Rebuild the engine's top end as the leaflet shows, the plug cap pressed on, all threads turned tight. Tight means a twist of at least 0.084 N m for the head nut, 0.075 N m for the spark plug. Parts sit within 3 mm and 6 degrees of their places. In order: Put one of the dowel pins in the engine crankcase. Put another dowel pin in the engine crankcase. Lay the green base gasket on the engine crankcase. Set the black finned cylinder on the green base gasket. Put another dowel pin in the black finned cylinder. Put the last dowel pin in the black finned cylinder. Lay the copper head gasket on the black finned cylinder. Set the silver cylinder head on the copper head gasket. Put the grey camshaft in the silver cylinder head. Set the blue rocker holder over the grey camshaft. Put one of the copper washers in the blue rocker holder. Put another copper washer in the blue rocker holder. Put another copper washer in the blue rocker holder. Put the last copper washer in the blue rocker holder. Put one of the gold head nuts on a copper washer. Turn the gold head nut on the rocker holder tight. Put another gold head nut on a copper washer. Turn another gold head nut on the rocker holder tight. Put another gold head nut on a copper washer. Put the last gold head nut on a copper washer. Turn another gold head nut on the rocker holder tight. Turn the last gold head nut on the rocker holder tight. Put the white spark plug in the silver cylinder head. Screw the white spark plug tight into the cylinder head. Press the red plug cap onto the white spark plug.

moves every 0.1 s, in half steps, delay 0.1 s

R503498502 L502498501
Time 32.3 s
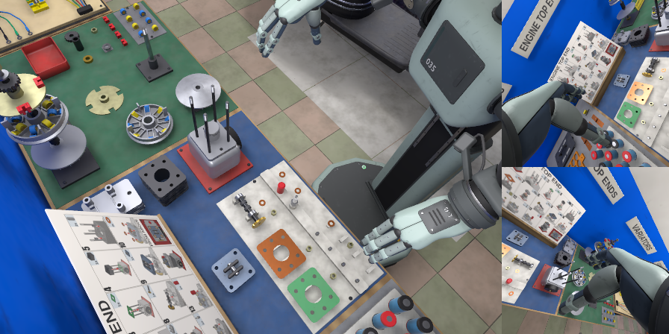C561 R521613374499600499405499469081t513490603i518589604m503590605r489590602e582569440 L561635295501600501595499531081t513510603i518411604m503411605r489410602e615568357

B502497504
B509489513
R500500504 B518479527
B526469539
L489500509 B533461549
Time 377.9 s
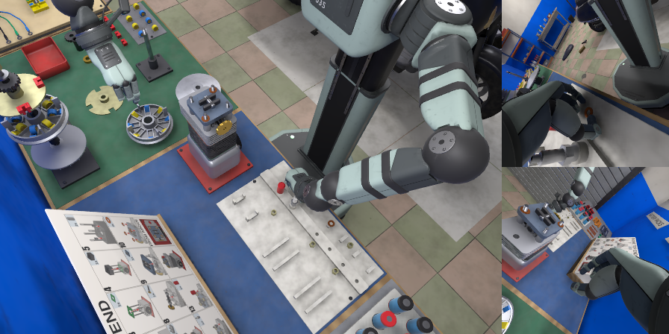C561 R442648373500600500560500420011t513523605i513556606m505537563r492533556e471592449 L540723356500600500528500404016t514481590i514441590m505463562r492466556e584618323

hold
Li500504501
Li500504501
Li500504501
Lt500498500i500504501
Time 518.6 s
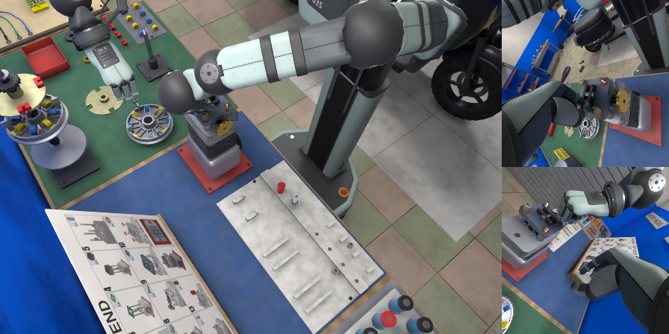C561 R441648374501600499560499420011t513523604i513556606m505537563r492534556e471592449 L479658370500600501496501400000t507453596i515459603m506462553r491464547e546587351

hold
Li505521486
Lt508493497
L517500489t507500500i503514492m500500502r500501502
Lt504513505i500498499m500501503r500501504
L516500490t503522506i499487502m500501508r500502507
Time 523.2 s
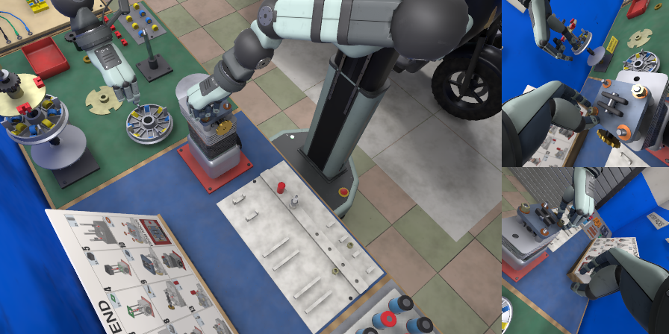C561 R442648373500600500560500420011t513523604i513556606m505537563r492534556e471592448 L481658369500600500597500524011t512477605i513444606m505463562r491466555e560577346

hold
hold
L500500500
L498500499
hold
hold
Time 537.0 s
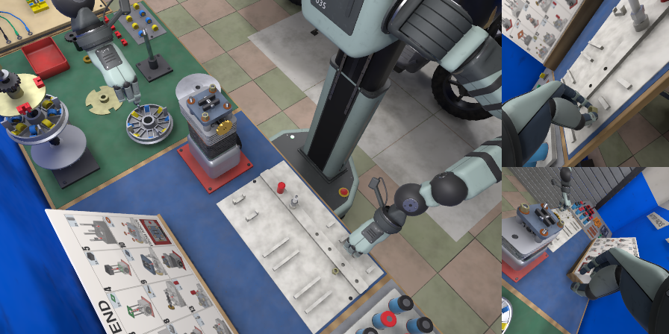C561 R443648372500600500560500420011t513523604i513556606m505537563r492534556e471593448 L570717316500600501580500561002t513471604i514450605m505463558r491466552e652645356

hold
L499496502m500500498r500499498
Lm500500498
hold
Lm500499498r500499498
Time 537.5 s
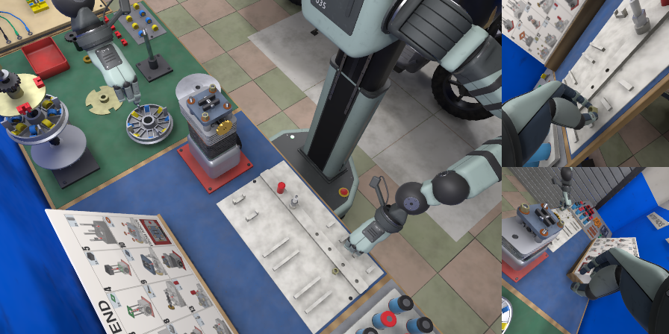C561 R442648372500600500560500420011t513523604i513556606m505537563r492534556e471593448 L570716316500600501580500561002t513471604i514450605m506463555r491465549e652644356

hold
L500498504
hold
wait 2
L500482504
L495466506
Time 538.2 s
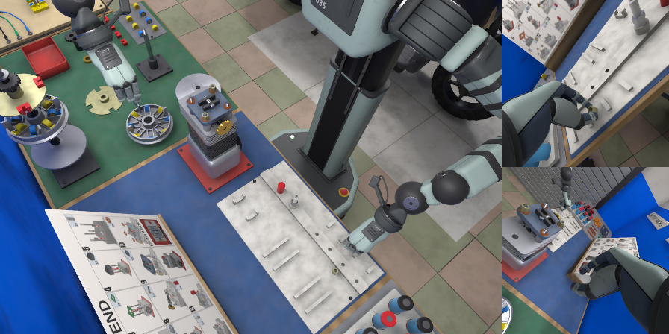C561 R442648372500600500560500420011t513523604i513556606m505537563r492534556e471593448 L570716316500600501580500561002t513471604i514450605m506462553r491464547e652644356

L477454515e491490482
L455446526
L434440536
L422440541t502489496i501510497
L422440543500498500500
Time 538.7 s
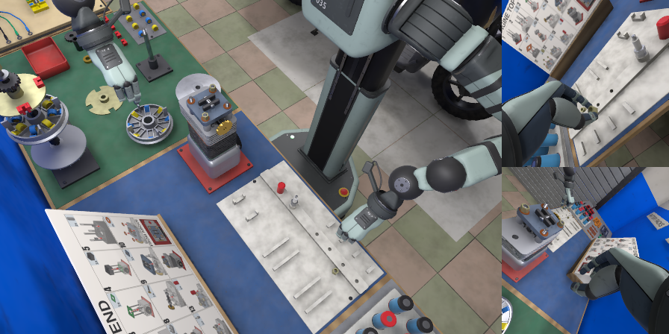C561 R443648373499600500560500420011t513523604i513556606m505537563r492534556e471593448 L561704321500600501580500561002t513471604i514450605m506462553r491464547e648639348

L425442540
L427442541500498500500e369358423
L422438545e351362448
L420438551e348378475
L419438552e351394501
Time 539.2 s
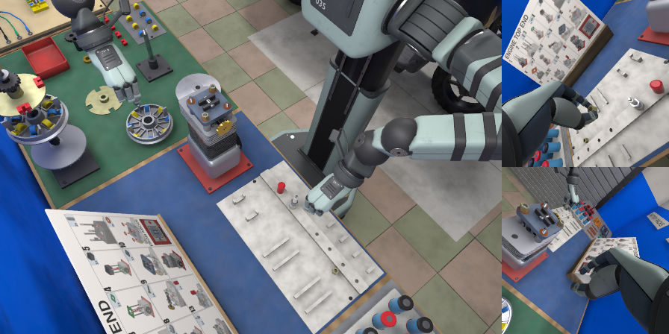C561 R443648372500600500560500420011t513523604i513556606m505537563r492534556e471593448 L541689331501600500579499561002t514470604i513449606m506462553r491464547e618607327

L422436554499498502500e365406522
L426434556e381416537
L428434557502498501500e398426549
L428436555e413438554
L427436554500498500500e425448558
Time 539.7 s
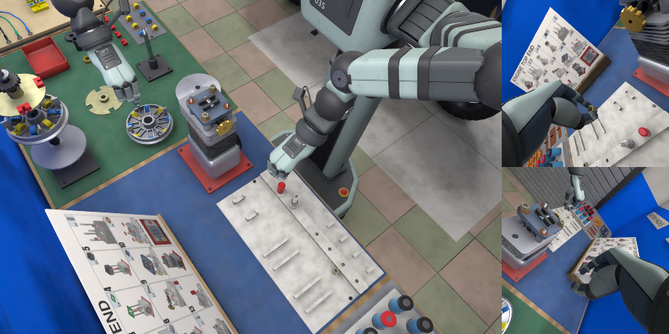C561 R442648372500600500560500420011t513523604i513556606m505537563r492534556e471592448 L520672345500600500578500562002t514470604i513449606m506462553r491464547e584582333

L428438555e434456558
L432440553
L437444548500498500500
L448456539
L461470532
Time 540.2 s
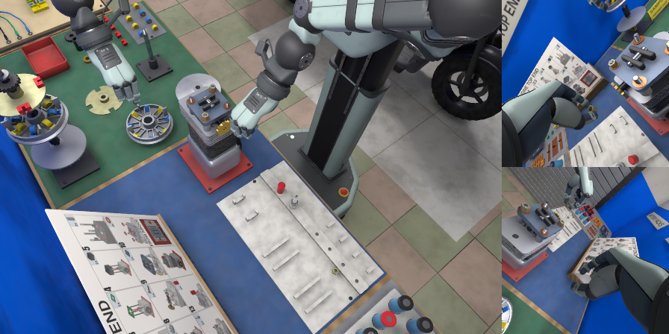C561 R442648373500600500560500420011t513523604i513556606m505537563r492534556e471592448 L501656359501600500577499564002t514470604i513449606m506462553r491464547e568569349

L467478528
L465480529
L461482532
L460482533499498502500
L462484530
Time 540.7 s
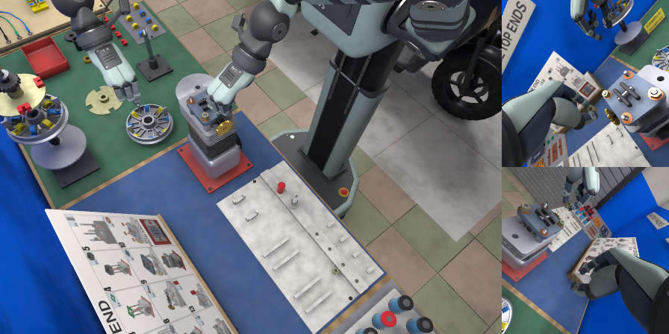C561 R442648373500600500560500420011t513523604i513556606m505537563r492534556e471592448 L490650367501600500577499564002t514470604i513449606m506462553r491464547e560566358

L469488525
L474494520
L474496520t500491497i502512496
L472504524
L467510528e462522521
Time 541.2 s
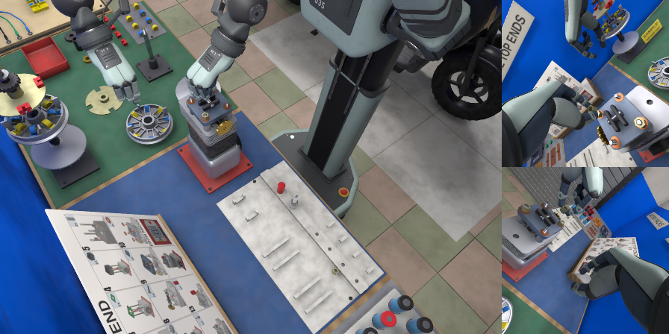C561 R442648373500600500560500420011t513523604i513556606m505537563r492534556e471592448 L481647374501600500576500565002t514470604i513449606m506462553r491464547e553567366

L465514529
L468514526500498500500
L480510517
hold
hold
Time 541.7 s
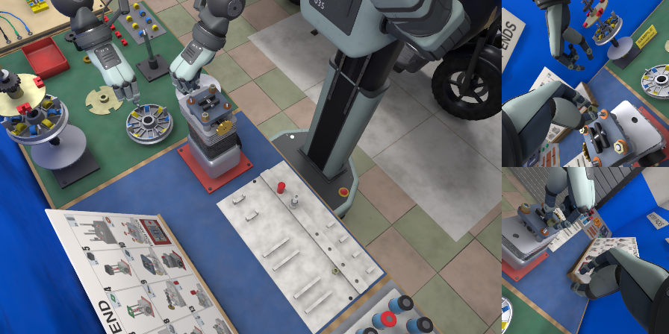C561 R442648373500600500560500420011t513523604i513556606m505537563r492534556e471592448 L472651380501600500576499565002t513470604i514450606m506462553r491464547e545571372

hold
hold
hold
R504500502 L503498499
L505498498
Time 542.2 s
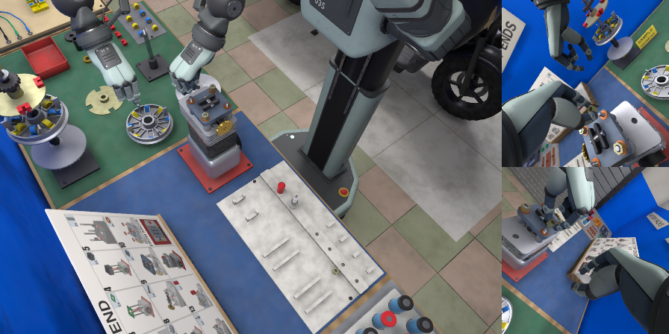C561 R442648373500600500560500420011t513523604i513556606m505537563r492534556e471592449 L472651380501600500576500565002t513470604i514450606m506462553r491464547e544571372

hold
hold
hold
L504508500
L504516500501502503500
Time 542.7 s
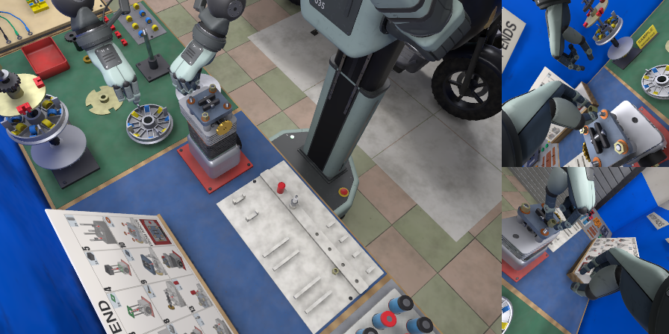C561 R442648373500600500560500420011t513523604i513556606m505537563r492534556e471592449 L472651380501600500576500565002t513470604i514450606m506462553r491464547e545571372

L506518501
L507516499501500503500
L504514500
L503510499t502490497
L502504501
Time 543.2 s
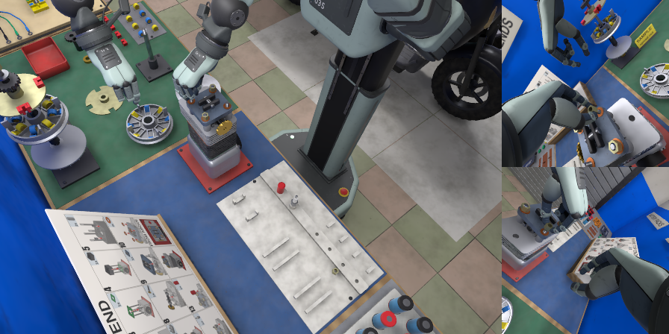C561 R442648373500600500560500420011t513523604i513556606m505537563r492534556e471592449 L473655380499600500576501565002t513470604i514450606m506462553r491464547e544573371

hold
hold
hold
L503506499
L502512501
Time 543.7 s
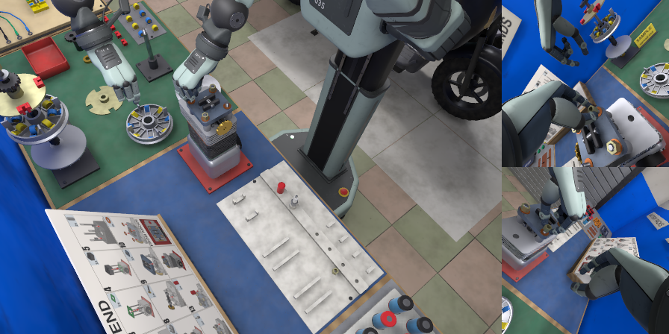C561 R442648373500600500560500420011t513523604i513556606m505537563r492534556e471592449 L473656380499600500576501565002t514471604i514450606m506462553r491464547e544573371

L502510501
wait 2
Lt501494498i500505498
Lt499500500i500501500
Lt500501500i500499500
hold
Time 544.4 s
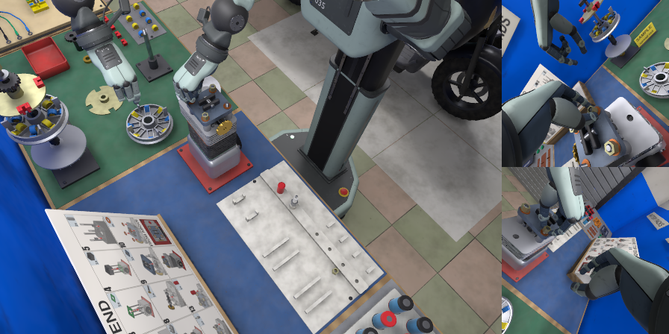C561 R442648373500600500560500420011t513523604i513556606m505537563r492534556e471593448 L473658380499600500576501565003t513472604i513450605m506462553r491464547e543574371

Lt500501500i500499500
Li500499500
Lt501505500i500495500
Lt500505500m500499503r500501504
Lt500504500i499496500m500502506
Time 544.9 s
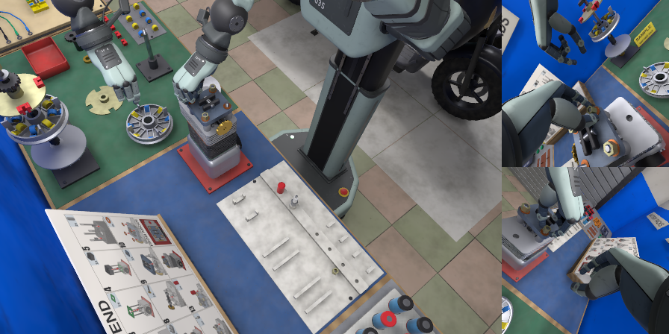C561 R442648373500600500560500420011t513523604i513556606m505537563r492534556e471592449 L472658380499600500576501565009t513475604i514446605m506462553r491464547e543574371

Lm500502506r500501505
Lm500501506r500501504
Lm500501503r500501504
Lm500500502
Lm500499501
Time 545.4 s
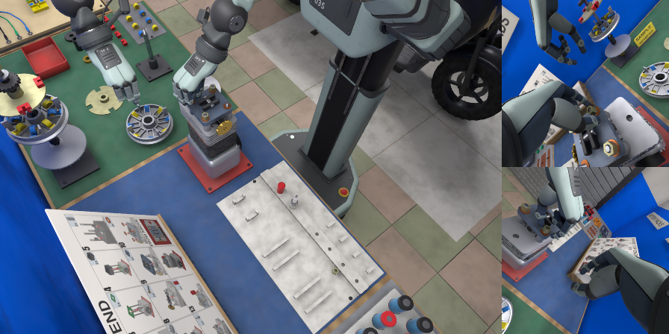C561 R442648373500600500560500420011t513523604i513556606m505537563r492534556e471592449 L472658380499600500576501565012t513478604i513443605m506464561r491466554e543574371

L504488500
L504468500
R510498503500492500500 L505458498500502500500
R520498506500476500500 L510462494500504500500
R533500506500454500500 L524476479500512500500
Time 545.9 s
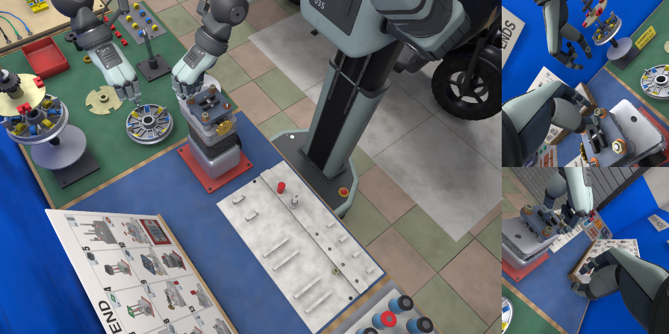C561 R443648373500600500563500423011t513523604i513556606m505537563r492534556e471593448 L473652380499600500577501564012t513478604i513443605m506463562r491466555e545571371

R547504509500434500500 L544488460500522500500
R558504510500418500500 L556496448500528500500
R563504513500408500500 L556500453500528500500
R566504516500402500500 L547504461500522500500e553512437
R566504521500402500500 L537508472500518500500
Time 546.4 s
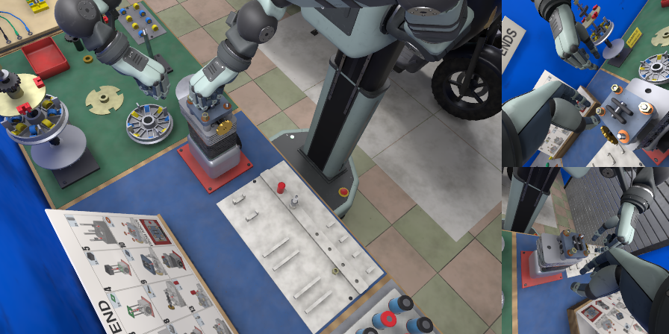C561 R456649375499600499598500483011t513523604i513556606m505537563r492534556e474601439 L484650369499600500589501546012t513478604i513443605m506463562r491466555e559568357

R561502521500406500500e536508456 L531512475500516500500
R557502521501412498500e538486466 L532518474500518500500
R548502516501428498500e534480473 L538522470500520500500
R536502512500448500500e524488481 L543526466500520500500
R522500509500468500500 L548532460500524500500
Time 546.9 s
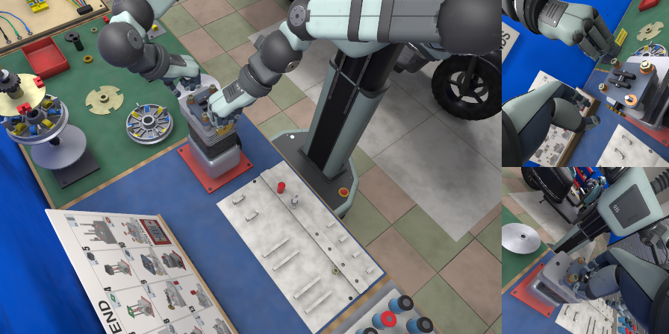C561 R470650379500600499582500557011t513523604i513556606m505537563r492534556e483599429 L493654361499600501595501530012t513478604i513443605m506463562r491466555e572573344

L557542451499530497500
R503500504500498500500 L566550442498536499500
L570552439500538500500
L570552439500538500500
L569552441498538499500e580568476
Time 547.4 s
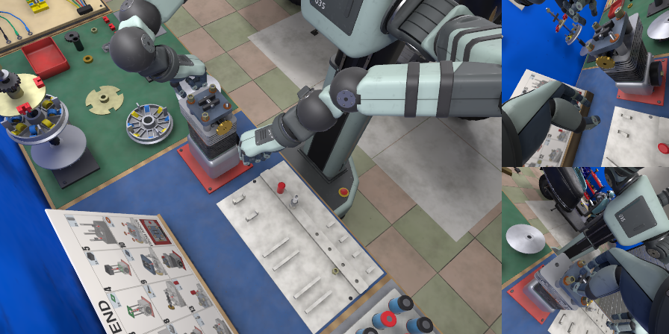C561 R472650379500600500576500565011t513523604i513556606m505537563r492534556e484598428 L510667346499600501600501501012t513478604i513443605m506463562r491466555e594587330

L569552441498538499500
L569552441498538499500
L569550441498538499500
L569550441498536499500
L569552441498536499500
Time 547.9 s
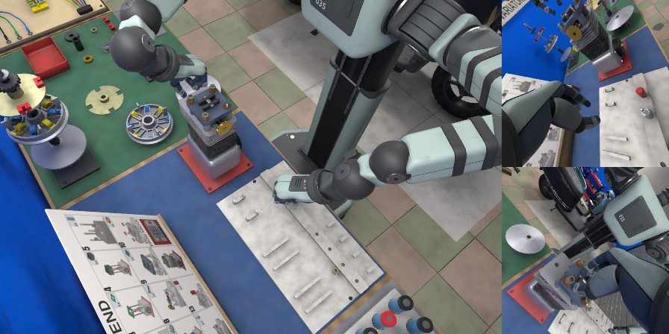C561 R472650379500600499576500565011t513523604i513556606m505537563r492534556e484599428 L528681329499600501594501466012t513478604i513443605m506463562r491466555e612602326

L569552441498538499500
L567550440500538500500
L567550440500538500500
L569550441498538499500
L569550441498538499500
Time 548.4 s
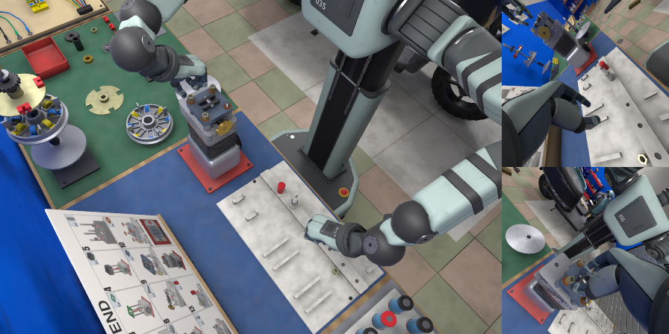C561 R472650379500600499576500565011t513523604i513556606m505537563r492534556e484599428 L546696312499600502577501436012t513478604i513443605m506463562r491466555e612606325

L561544448498534499500
L549534458498526499500
L533522475500518500500
L515508492
hold
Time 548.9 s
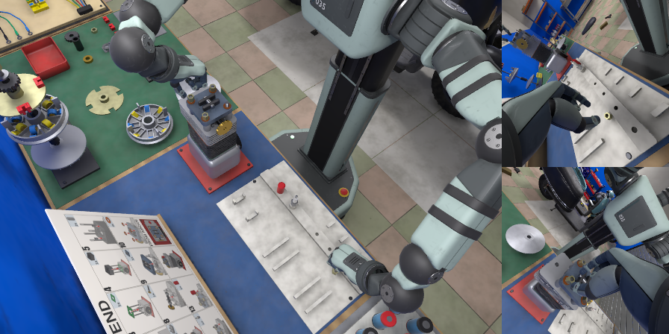C561 R472650379500600500576500565011t513523604i513556606m505537563r492534556e484598428 L559706300500600502559501419012t513478604i513443605m506463562r491466555e601610323

L500496504
hold
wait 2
L497498505
hold
hold
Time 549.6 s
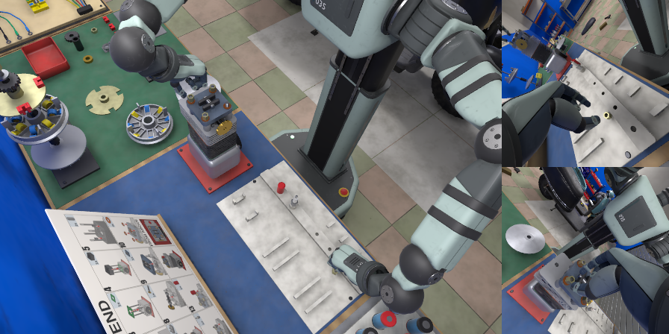C561 R472650379500600500576500565011t513523604i513556606m505537563r492534556e484599428 L559706300500600501559501420012t513478604i513443605m506463562r491466555e601611323

hold
R501510507 L500520504498508499500t500501500i500499500
R501522507 L500542504497516501500
R500528504 L500548504500514500500
R500524504 L500544504500510500500
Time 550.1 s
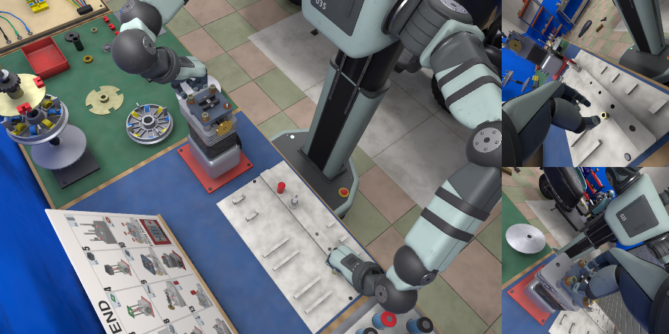C561 R472653380500600499576500565011t513523604i513556606m505537563r492534556e484599428 L559710301500600501555501416013t513479604i513443606m506463562r491466555e597613322

R502514505 L502536505
L503524504
L503512504
R502498505
hold
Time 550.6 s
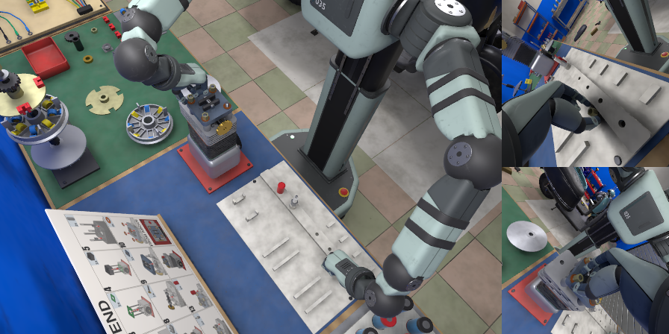C561 R472656379500600499576500565011t513523604i513556606m505537563r492534556e484601428 L559719301500600501551501414014t513479604i513442606m506463562r491466555e594621322

hold
Rt500501500i500497500 Lt500498500i500502500
R500498504t500505500i501493500 Lt500495500i500505500
Lt500495500i500505500
Rt500505500 Lt500495500i500506500
